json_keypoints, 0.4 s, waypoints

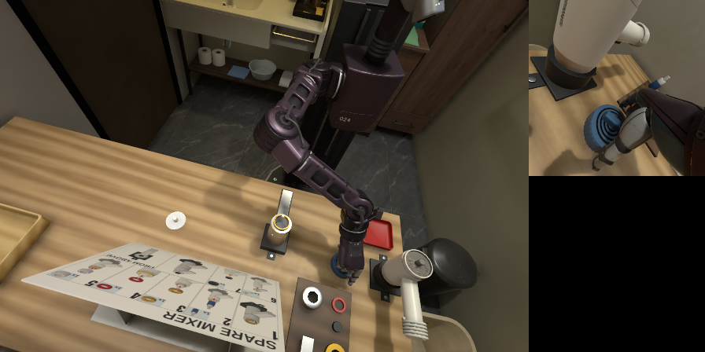R 570 -27 29, 0 0 -100, 98 18 0, 61, tips 13 -11 103, 12 89 104, 5 36 60, -8 35 53, -18 34 47. Base. Camera 763 -305 693, -57 3 -82, -8 99 10
{"arm": {"points": [570.4, -27.4, 148.9, 530.6, -34.4, 28.9, 610.3, -19.8, 29.0], "thumb": [12.6, -10.9, 103.1], "index": [12.3, 89.2, 103.7], "middle": [5.3, 36.3, 59.6], "ring": [-8.2, 34.8, 52.5], "little": [-18.4, 33.8, 47.3]}, "base": [0.0, 0.0, 0.000]}

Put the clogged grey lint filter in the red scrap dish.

{"arm": {"points": [578.8, -32.0, 209.8, 537.7, -21.3, 91.1, 613.3, -8.4, 90.9], "thumb": [12.7, -4.4, 103.8], "index": [12.4, 82.6, 104.2], "middle": [5.3, 36.5, 62.3], "ring": [-8.2, 34.2, 55.1], "little": [-17.4, 32.9, 49.7]}, "base": [-0.2, 0.7, 0.001]}
